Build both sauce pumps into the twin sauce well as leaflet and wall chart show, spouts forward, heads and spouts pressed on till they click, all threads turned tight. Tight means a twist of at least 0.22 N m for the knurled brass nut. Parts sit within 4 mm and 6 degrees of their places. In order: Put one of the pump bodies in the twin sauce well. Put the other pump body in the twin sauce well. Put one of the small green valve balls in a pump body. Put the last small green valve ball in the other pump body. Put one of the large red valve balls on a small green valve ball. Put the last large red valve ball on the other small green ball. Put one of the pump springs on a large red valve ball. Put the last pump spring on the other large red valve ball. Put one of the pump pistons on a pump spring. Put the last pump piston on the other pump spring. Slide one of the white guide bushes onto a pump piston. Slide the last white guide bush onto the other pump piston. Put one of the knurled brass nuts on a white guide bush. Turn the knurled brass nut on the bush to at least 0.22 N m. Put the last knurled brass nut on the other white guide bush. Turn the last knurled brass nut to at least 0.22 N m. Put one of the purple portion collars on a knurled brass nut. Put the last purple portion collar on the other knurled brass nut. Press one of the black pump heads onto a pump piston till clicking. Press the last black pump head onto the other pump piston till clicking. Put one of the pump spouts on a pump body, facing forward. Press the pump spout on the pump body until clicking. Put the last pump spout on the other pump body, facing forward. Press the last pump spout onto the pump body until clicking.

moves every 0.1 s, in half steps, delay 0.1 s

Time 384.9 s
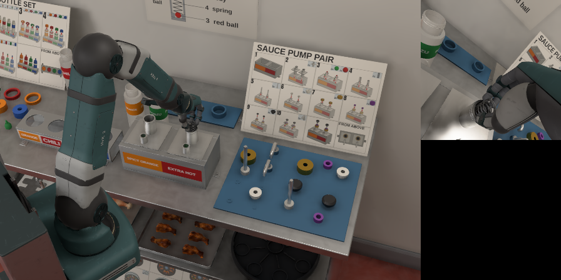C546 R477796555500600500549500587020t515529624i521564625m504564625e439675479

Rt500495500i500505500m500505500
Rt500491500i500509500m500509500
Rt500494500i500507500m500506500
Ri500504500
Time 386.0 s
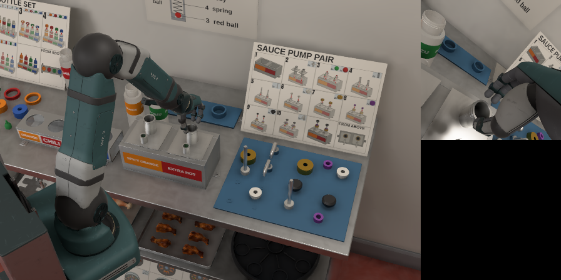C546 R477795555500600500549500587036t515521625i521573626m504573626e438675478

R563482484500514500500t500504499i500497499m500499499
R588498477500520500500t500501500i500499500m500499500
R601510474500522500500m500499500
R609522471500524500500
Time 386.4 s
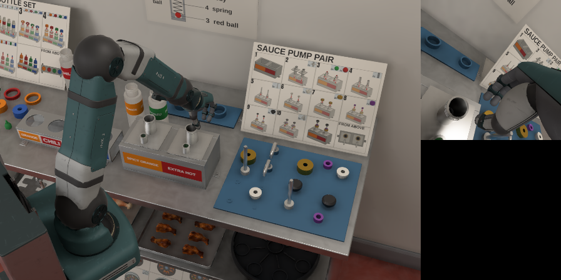C546 R488791552500600500557500582025t515527624i521567625m504568625e441675476

R608530470500522500500
R598538472500518500500i500499500
R584542475501516498500
R558542481501510498500
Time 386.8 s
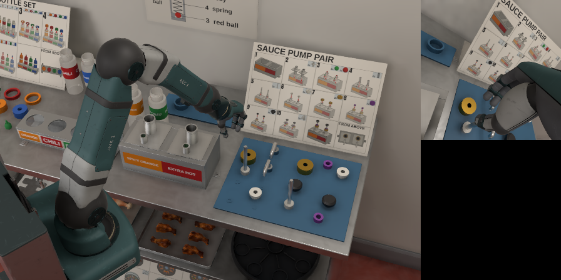C546 R509797546499600500569500572026t515527624i521568626m504567625e451679479

R535536488501506498500
R516522493
hold
hold
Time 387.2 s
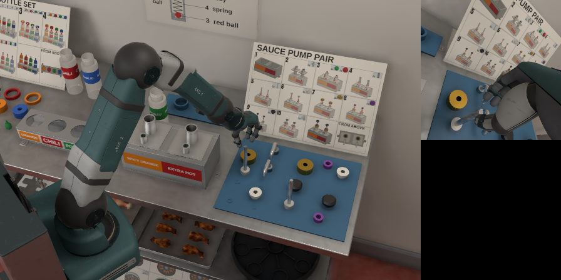C546 R517804544500600500573500568025t515527624i521567625m504567625e458684482

R501500498
hold
hold
R500526500
R500554500
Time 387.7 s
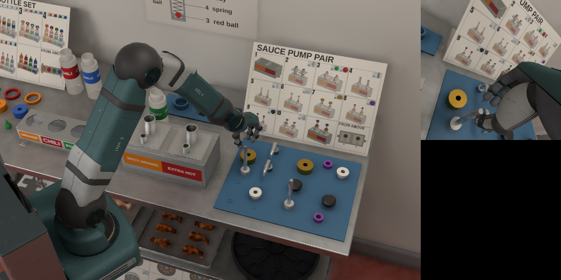C546 R517804544500600501573499569025t515527624i521567625m504567625e458684482

R500566500
R501558498
R499544497500500500500
R500532500t500505500i500495500m500495500
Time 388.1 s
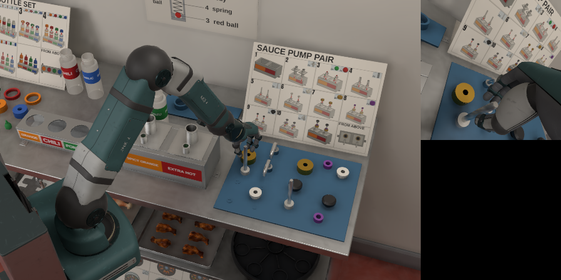C546 R517816544500600500573500569025t515527624i521567625m504567625e463690487

R502522501
R500514500t500505500i500494500m500495500
R500506500t500505500i500494500m500495500
R500502500t500505500i500494500m500495500
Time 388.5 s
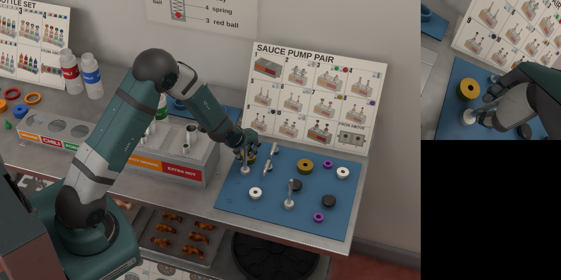C546 R517821544500600500573500569016t515531625i521562626m504563625e465693489

Rt500505500i500494500m500495500
Rt500505500i500494500m500495500
Rt500500499i500494500m500495500
Rt500500499i500499499m500494499
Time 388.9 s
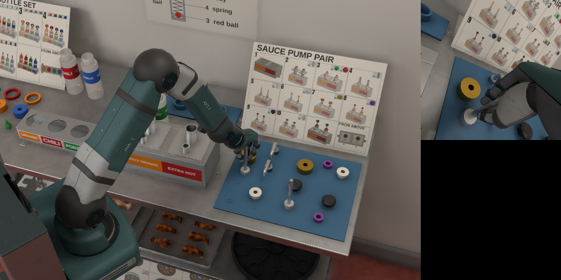C546 R517821544500600500573500569006t515535625i522556626m504557626e465693489

Rt500505498i499496498m500499499
Rt501512497i499495498m500500499
Rt501514497i499493498m500500499
Rt501512497m500498499
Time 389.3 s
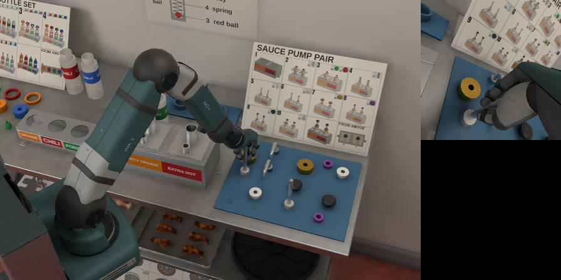C546 R517821544500600500573500569004t515535624i521555626m504555625e465693489

R500498500t501509497m500496498
R500486500t501507498
R498470499i499494498
R495446497t501507498
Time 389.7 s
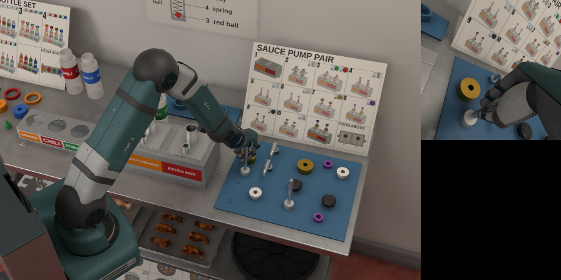C546 R517820544500600500573500569003t515537624i521554626m504556625e465693489

R489426498500498500500t501507498i500495498m500497499
R476408497500496500500
R461400496500494500500t501508498
R443402494499492502500
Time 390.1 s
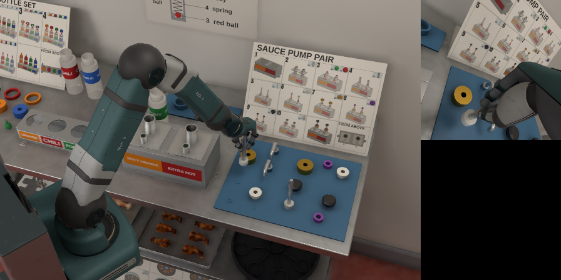C546 R515806543500600501572499569003t515537624i522553626m504556626e458684483

R430408496499490502500m501496498
R418418501499486502500t501507498
R411428506500484500500
R402440512499480502500
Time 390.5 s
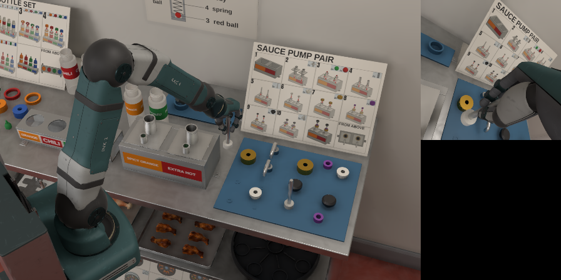C546 R502788543500600500567499574002t515537625i522553625m504556626e443674471

R397448518499478502500
R394456526499476502500
R392462534499474502500
R390472542499472502500
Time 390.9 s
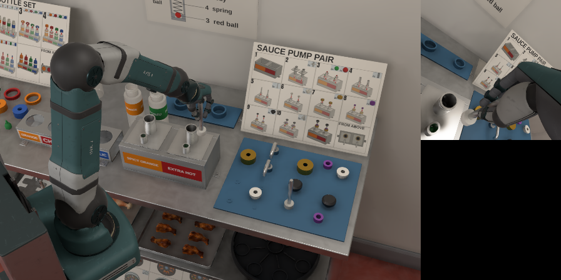C546 R482776546501600500555499583002t515537625i522553625m504556626e431669462

R388482548499472502500
R391492555501472503500
R395500561502472501500
R405512563502476501500
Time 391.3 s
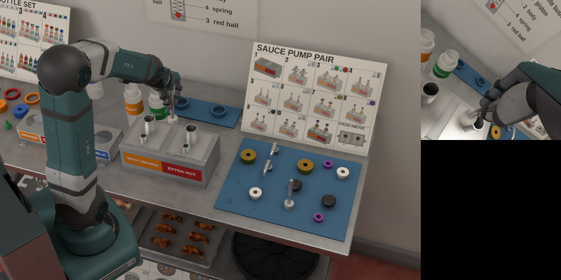C546 R462772554501600500538500592002t515537625i522553625m504556626e426668460

R420524557501480503500
R444532544499486502500
R465534528500492500500
R483522513502496501500
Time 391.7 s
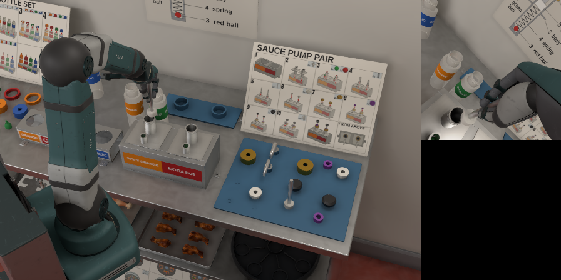C546 R447776565500600499524501597002t515537625i522553625m504556626e426670469

R491508504i499497499
hold
hold
R498504499
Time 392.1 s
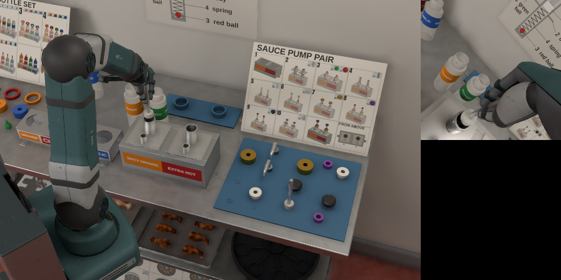C546 R445779567500600500523500597002t515537625i521553626m504556626e426671472

R498510496
R498512496
R499512497
R500512500
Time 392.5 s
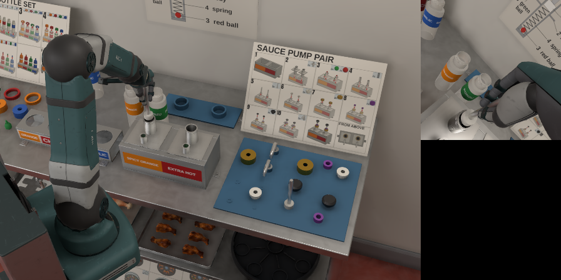C546 R444781567500600500523500597002t515537625i521553626m504556626e426671472

R500512500
R500516500
R501520498
R500528500
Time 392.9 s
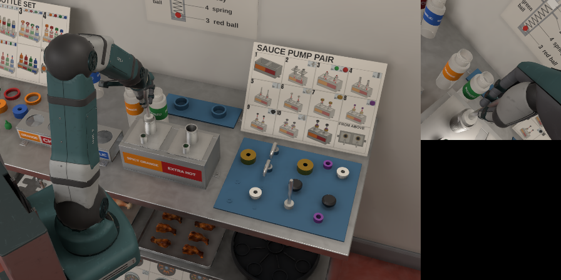C546 R444784567500600500523500597002t515537625i521553626m504556626e427672474

R500534500
R500534500
R501530498
R501522498
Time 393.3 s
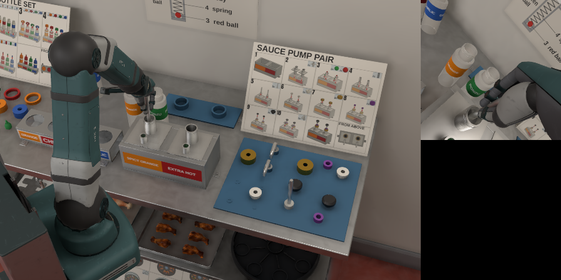C546 R444790567500600500523500597002t515537625i521553626m504556626e428673479

R501516498
hold
hold
R500500500
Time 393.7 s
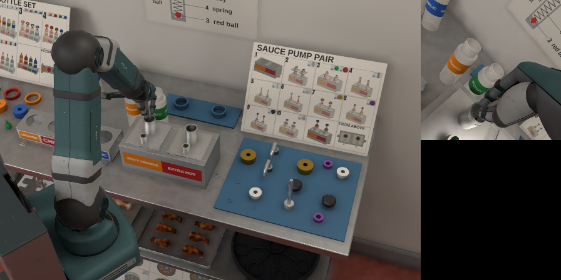C546 R444794567500600500523500597002t515537625i521553626m504556626e428675481

hold
Rt501505498i500498499m500497498
Rt500502500i500499500m500499500
Rt500499500i500501500m500501500
Rt500497500i500503500m500503500
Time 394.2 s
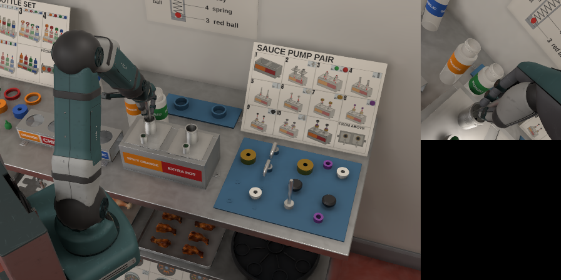C546 R444794567500600500523500597003t515537624i522553626m504556625e428675481

Rt500495500i500506500m500505500
Rt500488499i500514500m500512499
Rt500490500i500513500m500509500
Rt500494500i500508500
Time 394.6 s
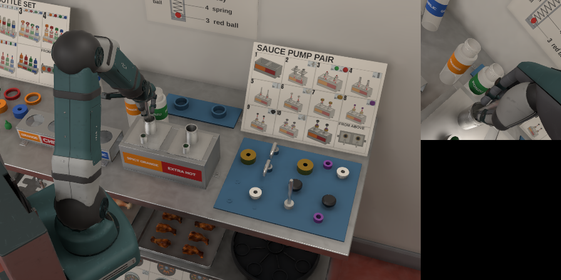C546 R444794567500600500523500597014t515532625i522559626m504562625e428675481

Rt500499500m500501500
hold
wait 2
R500476500
R501448498
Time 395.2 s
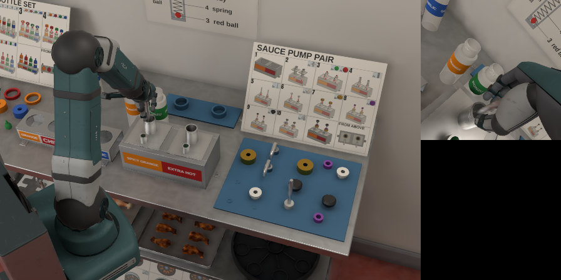C546 R444794567500600500523500597026t515526624i522567626m504568625e428675481

R507418495500502500500
R518402490500504500500
R536402482500510500500
R554412471500514500500
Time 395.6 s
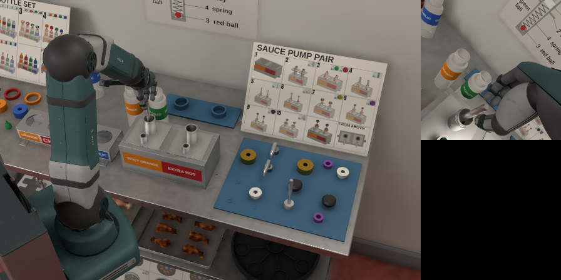C546 R445782566500600500523500597026t515526624i522567626m504568625e426670471

R573434462500520500500
R587452454498522499500
R600472448498526499500
R607488444498528499500
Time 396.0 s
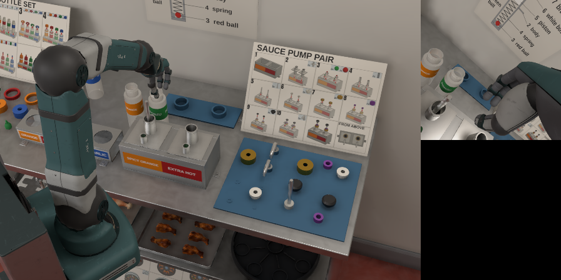C546 R457765560500600501534499594026t515526624i522567626m504568625e425668458

R611504442498530499500
R611514442498530499500
R611522442498528499500
R609528441498528499500
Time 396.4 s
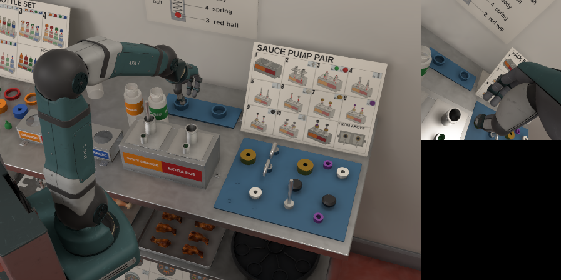C546 R479764547499600500554500584026t515526624i522567626m504568625e426668456

R609534441501528498500
R608538443501526498500
R605542443498526499500
R603546442498524499500
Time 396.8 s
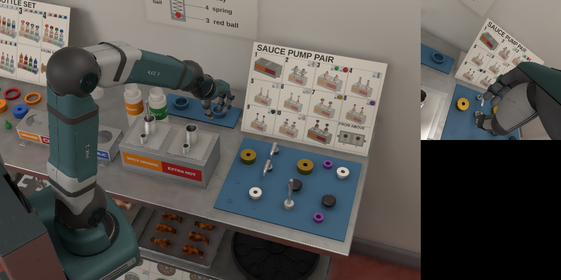C546 R500770536500600501569500572026t515526624i522567626m504568625e432669459

R602550444499524497500
R601552443501522498500
R598556444500522500500
R597560446498520499500
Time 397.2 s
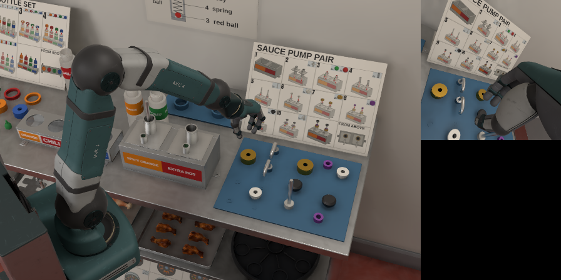C546 R519779526500600500580500560026t515526624i522567626m504568625e443672464

R596564447499520497500
R590566449501518498500
R581568453501516498500
R570568460499512497500
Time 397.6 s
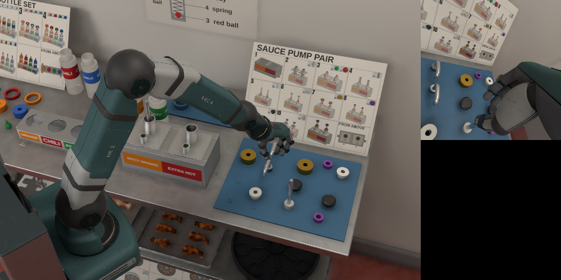C546 R537791516499600500588501548026t515526624i522567626m504568625e458678467

R549560471499508497500
R529546482501506498500
R512526491
hold
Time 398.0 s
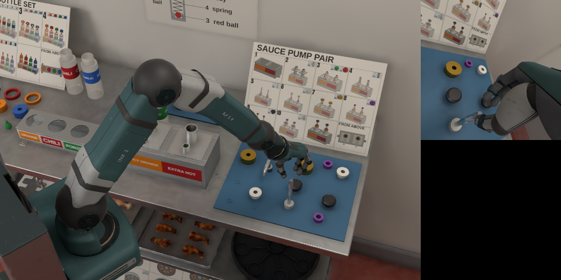C546 R548803510500600500591500542026t515526624i522567626m504568625e469685469

hold
R499502497
R501506498
R498528499
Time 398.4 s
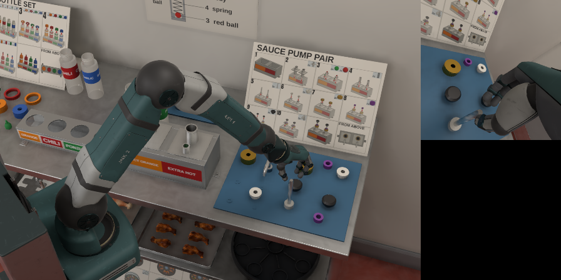C546 R548804510500600500591500541026t515526624i522567626m504568625e470686469

R498552499
R498562499
R501558498
R498544499
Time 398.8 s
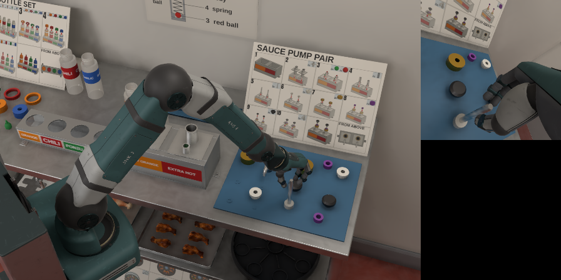C546 R548811509500600500591500541026t515526624i522567626m504568625e474690471

R498532499500500500500t500505500i499494500m500495500
R500522500
R500516500t500505500i500494500
R500508500t500504500i500494500m500495500
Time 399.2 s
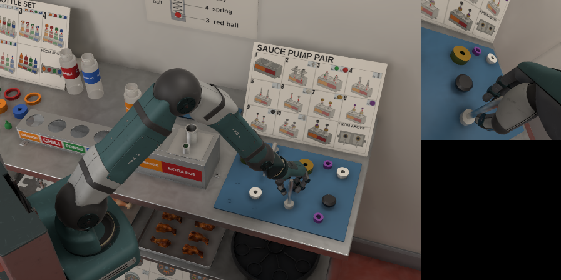C546 R548820509500600500591500541020t515529624i521563626m504564625e478695473

Rt500504500i500494500m500495500
Rt500504500i500494500m500495500
Rt500504500i500493499m500495500
Rt500504500i500493499m500495500
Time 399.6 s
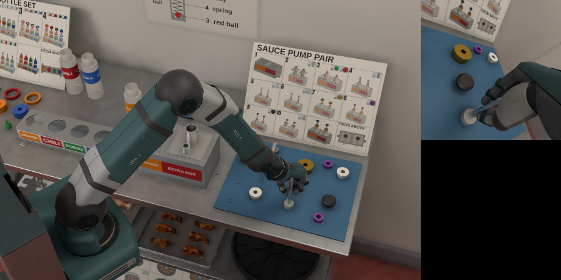C546 R548821509500600500591500541009t515534624i521557626m504559625e478695473

Rt500499500i500499499m500495500
Rt500499500m500497500
Rt501507498i500496499m500499499
Rt501512496i499493498
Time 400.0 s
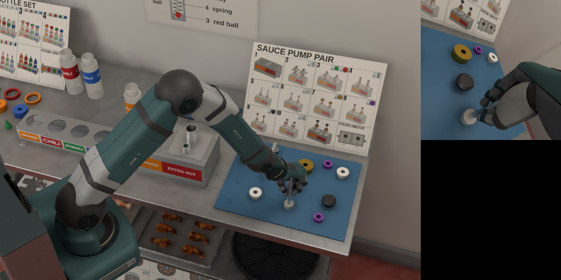C546 R548821509500600500591500541006t515533625i521554625m504554626e478695473

Rt501512497m500499499
R500498500t501509498m501497499
R500488500t501507498m501497498
R499474502t501506498i500495498
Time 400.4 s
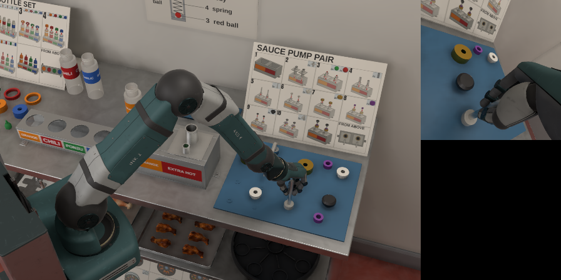C546 R548821509500600500591500541003t515536624i521553625m504556626e478695473

R489456507500498500500
R475442515500494500500t500506498i500496499m500497499
R456432528500490500500
R437430540500486500500t500507498
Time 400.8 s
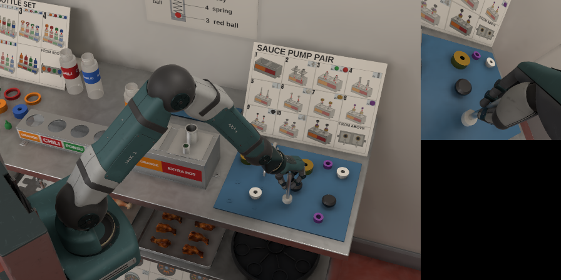C546 R546813511500600500590500543003t515536624i521553625m504556625e473690472

R426432547500484500500i499495498
R422436549499482502500
R420442553499482502500
R416444555500480500500
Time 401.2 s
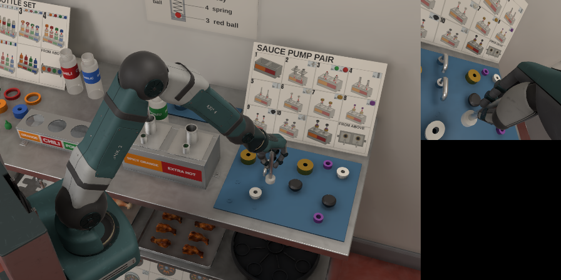C546 R532800519501600500585500552003t515536624i521553626m504556625e460680471

R415448557500480500500
R414450556499480502500
R413452558501480503500
R410456558501478503500
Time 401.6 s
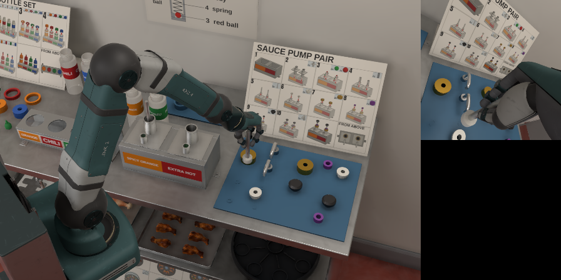C546 R516789530501600500577500564003t515536624i521553625m504556625e447674469

R409458560500476500500
R409460560500476500500
R406464561499476502500
R406470561501476503500
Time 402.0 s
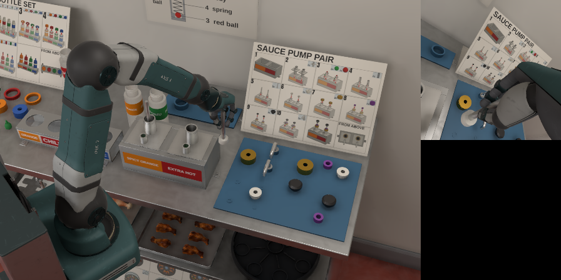C546 R499780541501600500565500576003t515536624i521553625m504556625e438671466

R411482557502476501500
R421494551502480501500
R443510538499486502500
R464520525499492502500
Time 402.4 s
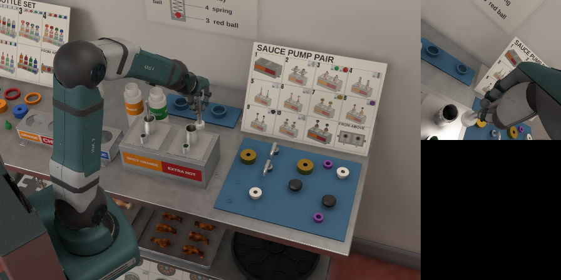C546 R482776552501600500553500585003t515536624i521553625m504556625e433670466

R481518512
hold
hold
hold
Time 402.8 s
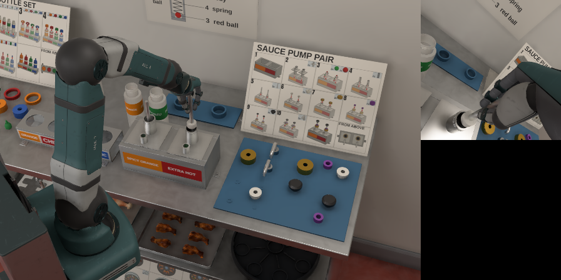C546 R478779555500600500549500587003t515536624i521553625m504556625e433671469

R497504501500498500500
R496508502
R497510501
R500512500
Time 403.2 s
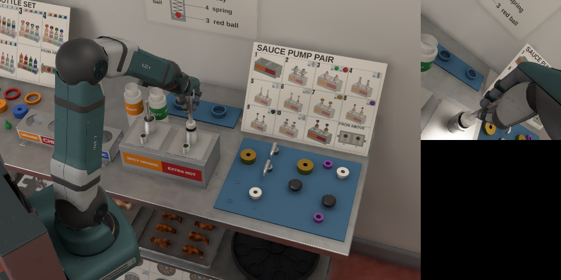C546 R477780555500600500549500587003t515536624i521553625m504556625e433671469

R500512500
R500514500
R500516500
R501522498
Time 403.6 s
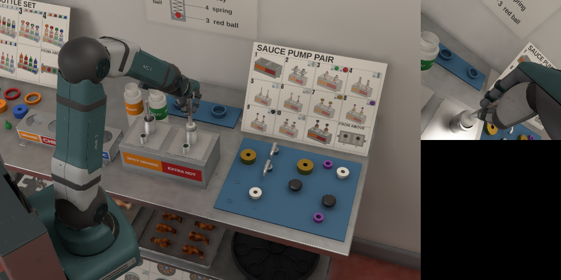C546 R477782556500600500549500587003t515536624i521553625m504556625e434671471

R501528498
R500534500
R500534500
R500530500
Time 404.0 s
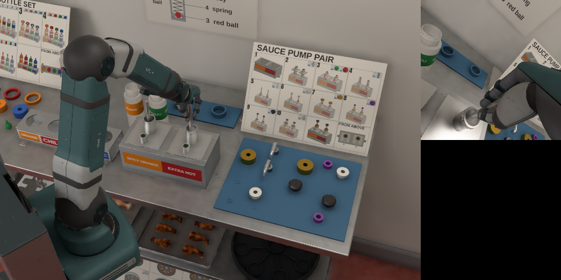C546 R477788555500600500549500587003t515536624i521553625m504556625e436673474

R500522500
R500514500
hold
hold
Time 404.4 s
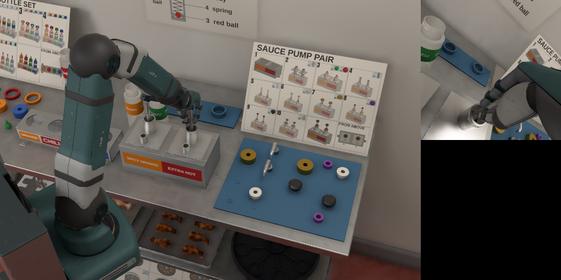C546 R477793556500600500549501587003t515536624i521553625m504556625e438675478

hold
R501500498t500503499i500498499m500498499
Rt500501500i500499500m500499500
Rt500498500i500502500m500502500
Rt500496500i500504500m500505500
